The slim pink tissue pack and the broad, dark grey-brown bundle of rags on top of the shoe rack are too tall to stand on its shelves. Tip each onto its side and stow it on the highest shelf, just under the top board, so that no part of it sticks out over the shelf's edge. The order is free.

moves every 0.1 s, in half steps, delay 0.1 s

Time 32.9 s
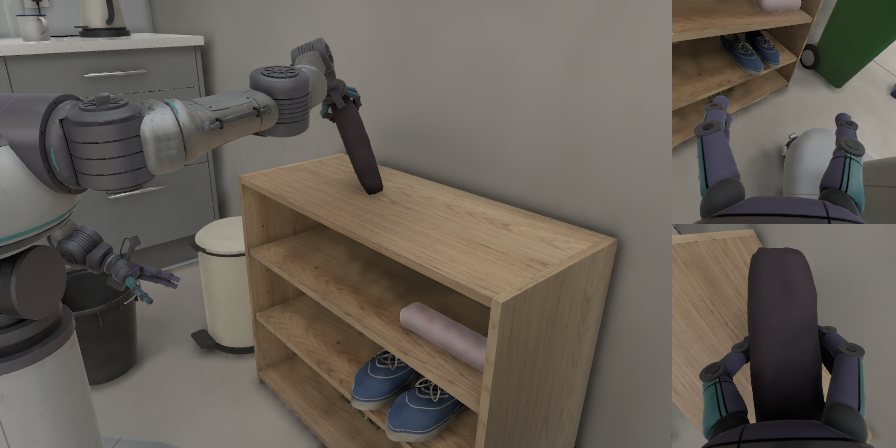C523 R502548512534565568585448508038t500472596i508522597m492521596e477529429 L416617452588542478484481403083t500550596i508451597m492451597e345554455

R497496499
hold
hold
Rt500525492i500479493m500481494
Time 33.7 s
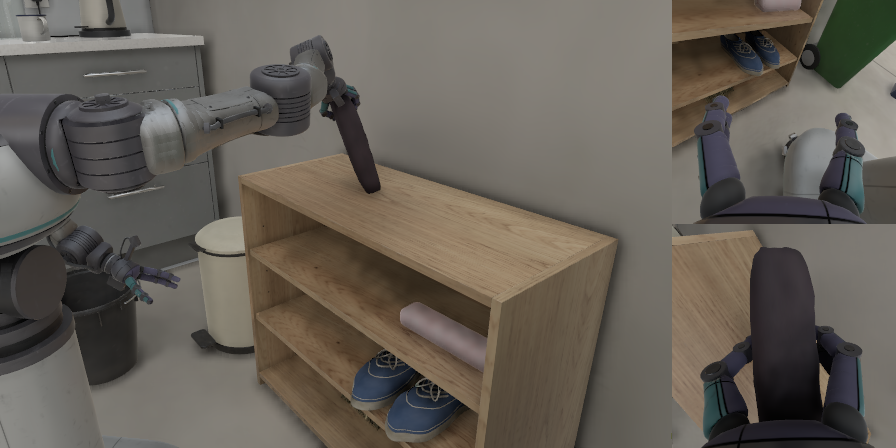C523 R501546511534565568585448508034t500474595i508520596m492519596e478528428 L416617452588542478484481403083t500550596i508451597m492451597e345554455

R493470484
R494476487
R498488494502500499500
hold
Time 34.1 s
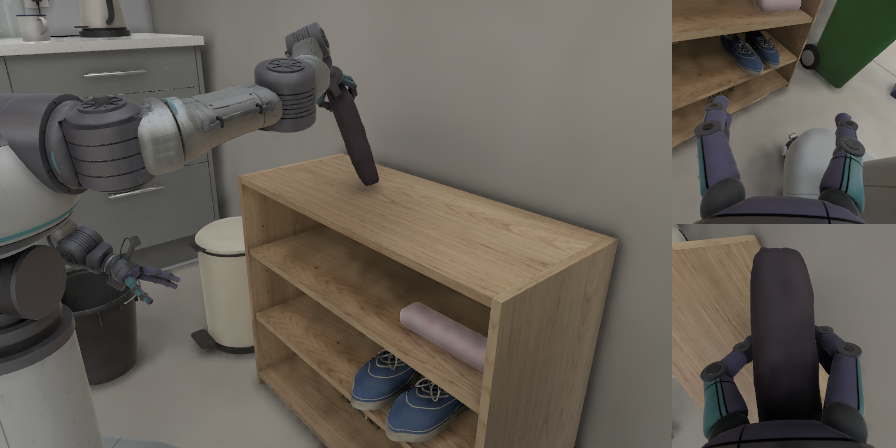C523 R500541508534565568584447508034t500474595i508519596m492518596e480526426 L416617452588542478484481403083t500550596i508451597m492451597e345554455

hold
hold
hold
hold
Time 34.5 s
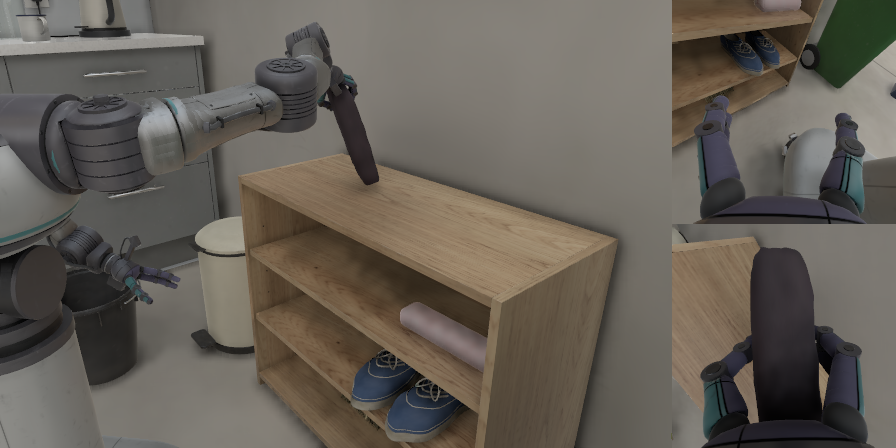C523 R500541509534565568584447508033t500474595i508519596m492518596e480526425 L416617452588542478484481403083t500550596i508451597m492451597e345554455

R498500501
hold
hold
hold
R477498487499498496500e512510486
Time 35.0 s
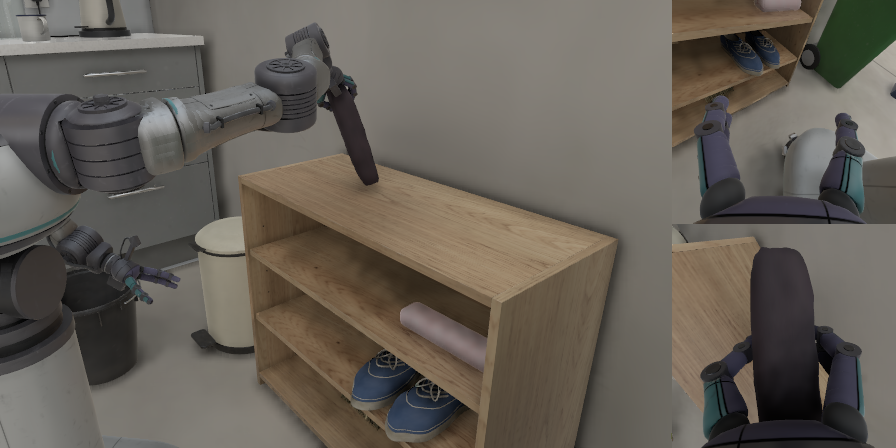C523 R500541509534565568584447508033t500474595i508519596m492518596e480526425 L416617452588542478484481403083t500550596i508451597m492451597e345554455

R451498474500496494500
R431498462501496491500
R413500453501494489500
R405500447500492487500
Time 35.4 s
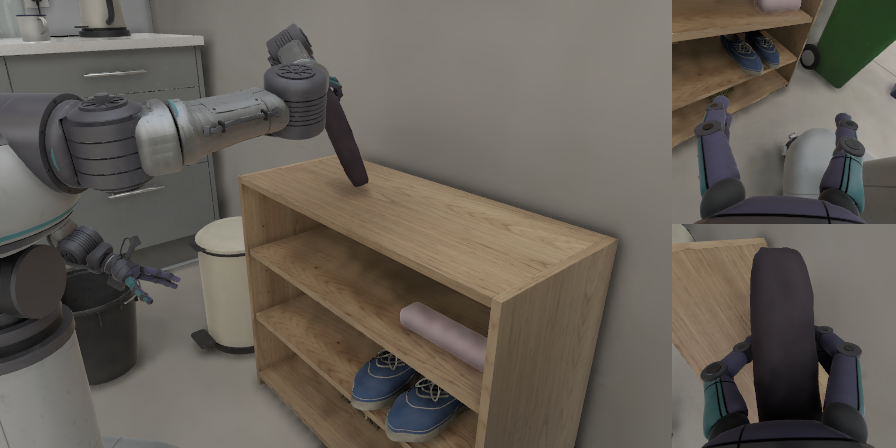C523 R490541504535563569582444510033t500474595i508519596m492518596e484528421 L416617452588542478484481403083t500550596i508451597m492451597e345554455

R404502445502492487500
R404506445502494487500
R407510446502494487500
R408514444502492487500e490504516
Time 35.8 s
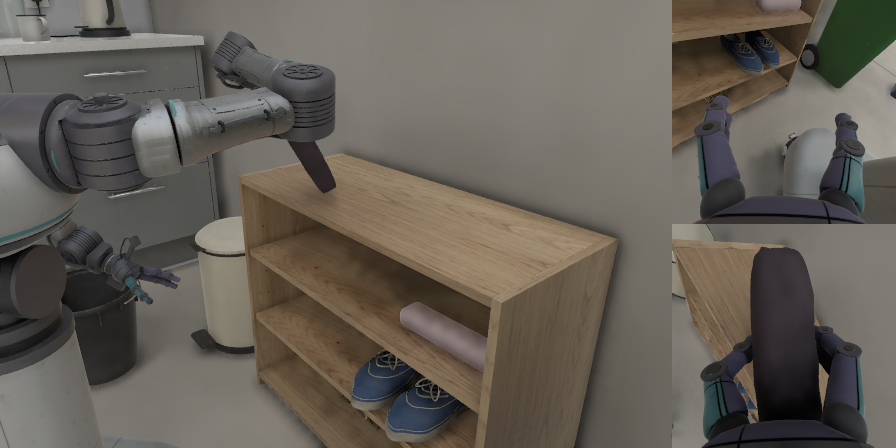C523 R470542492538559572575436513033t500474595i508519596m492518596e486527417 L416617452588542478484481403083t500550596i508451597m492451597e345554455

R410520443502490487500e485508524
R414534444502490487500e477514533
R424548447503492484500e473518538
R438568453505492484500
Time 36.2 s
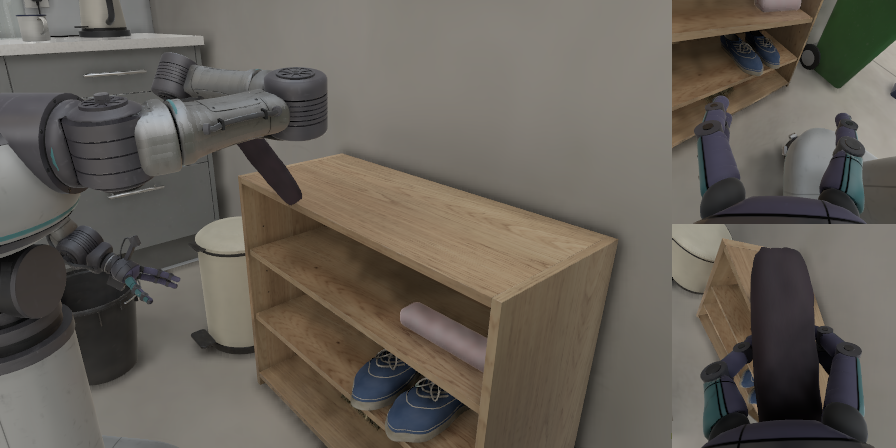C523 R450548480538554575568428517033t500474595i508519596m492518596e483529422 L416617452588542478484481403083t500550596i508451597m492451597e345554455

R455584460505490482500
R477596469505490482500
R494602477506492479500
R513602483506494475500e493558498
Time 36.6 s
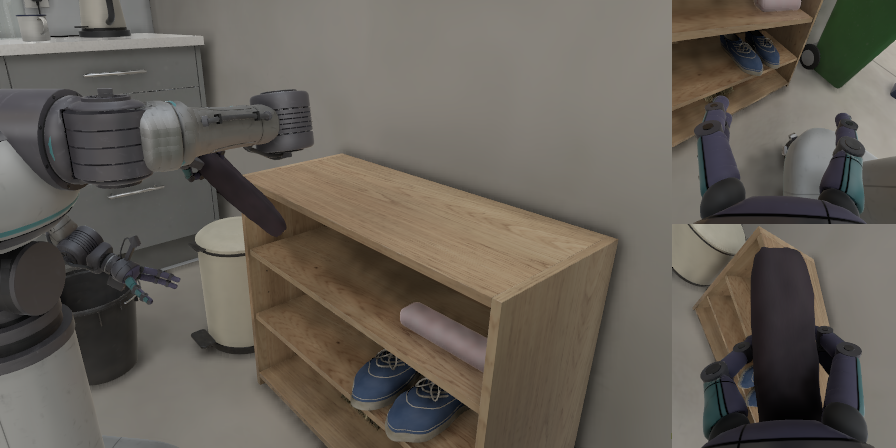C523 R440566471540546580556419518033t500474595i508519596m492518596e478537428 L416617451588542478484481403083t500550596i508451597m492451597e345554454

R529600486510496472500
R545594490511496469500t500525492i500482494m500484494
R556586492512496467500
R566580495514496466500
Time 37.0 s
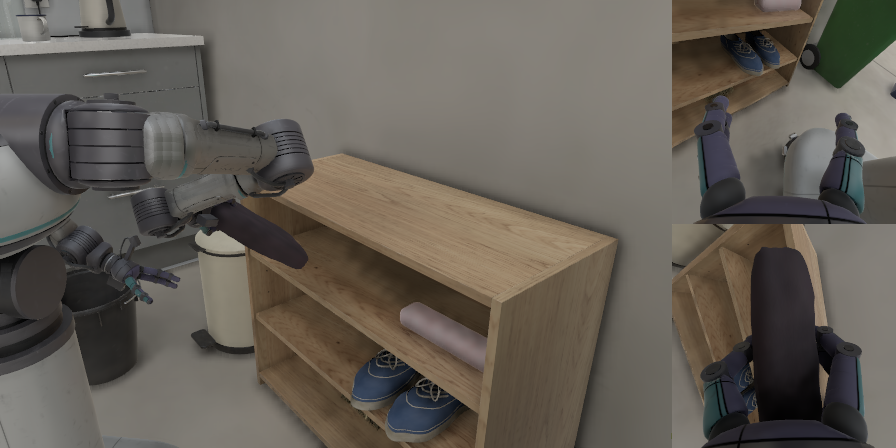C523 R446588468545532584538409514033t500474595i508519596m492518596e476549427 L416617452588542478484482403083t500550596i508451597m492451597e345554455

R571574498514496466500
R573570497514496464500
R575566499514496464500
R578564500514496466500
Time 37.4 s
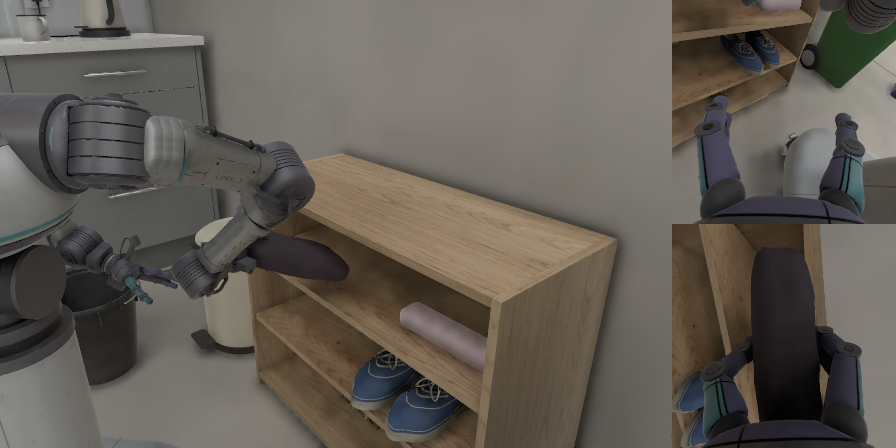C523 R462605467547510587512401505033t500474595i508519596m492518596e476557424 L416617452588542478484481403083t500550596i508451597m492451597e345554455

R579564504514496466500
R573558510512498473500
R562550516509498482500
R543542515503500491500
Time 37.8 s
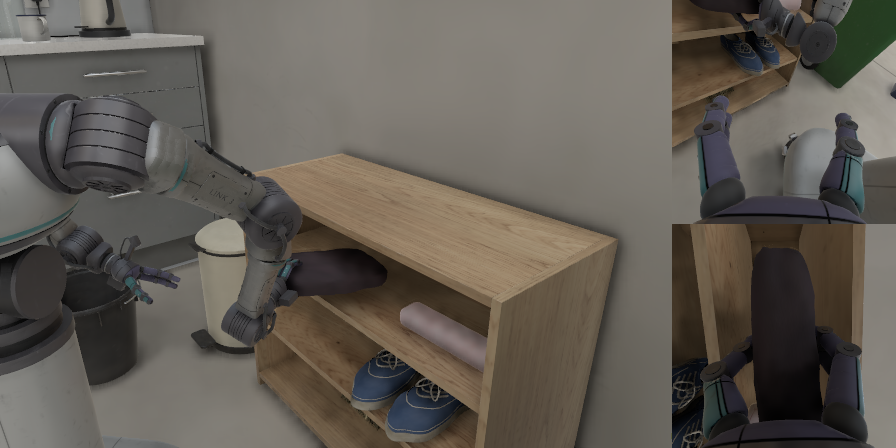C523 R478619468545491589489401495033t500474595i508519596m492518596e470569420 L416617452588542478484481403083t500550596i508451597m492451597e345554455

R525534513
R513524508
R505514503
R500506500
